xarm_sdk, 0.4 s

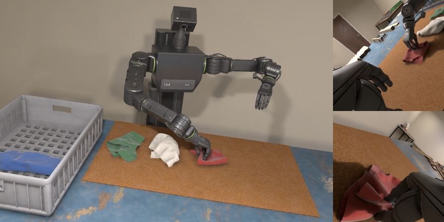R 602 6 16, 1 15 -99, 10 98 15, 3, tips 12 26 106, 18 40 105, 3 42 106, -11 39 103, -23 40 92. L 447 323 187, 13 -11 -99, -78 61 -17, 40, tips 13 -13 104, 18 -66 105, 3 -65 105, -11 -66 102, -23 -68 92. Base. Camera 1806 -530 807, -87 25 -41, 23 97 10
right.set_servo_cartesian([602.4, 5.6, 15.8, 171.6, -0.2, 174.0])
right.set_gripper_position(29)
right.move_thumb(12.4, 25.9, 105.8)
right.move_index(17.9, 40.2, 104.9)
right.move_middle(3.1, 42.2, 105.9)
right.move_ring(-11.0, 39.1, 102.5)
right.move_little(-23.2, 39.9, 92.0)
left.set_servo_cartesian([447.5, 323.2, 187.5, -170.1, -0.2, -127.9])
left.set_gripper_position(422)
left.move_thumb(12.7, -12.9, 104.4)
left.move_index(18.0, -65.6, 105.0)
left.move_middle(3.3, -65.4, 105.3)
left.move_ring(-10.7, -66.3, 102.4)
left.move_little(-23.2, -67.7, 91.8)
base.move(0.0, 0.0, 0.0)

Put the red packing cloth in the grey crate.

right.set_servo_cartesian([602.8, 8.9, 17.4, 170.9, -0.2, 174.1])
right.set_gripper_position(6)
right.move_thumb(13.8, 45.5, 99.2)
right.move_index(16.5, 31.6, 101.1)
right.move_middle(3.7, 36.7, 103.2)
right.move_ring(-10.9, 39.2, 102.3)
right.move_little(-23.1, 40.2, 91.9)
left.set_servo_cartesian([447.8, 323.5, 187.2, -170.2, -0.2, -127.9])
left.move_thumb(12.7, -13.0, 104.4)
left.move_index(17.8, -65.1, 105.8)
left.move_middle(3.4, -65.8, 105.1)
left.move_ring(-10.1, -66.5, 101.8)
left.move_little(-22.9, -67.7, 91.9)
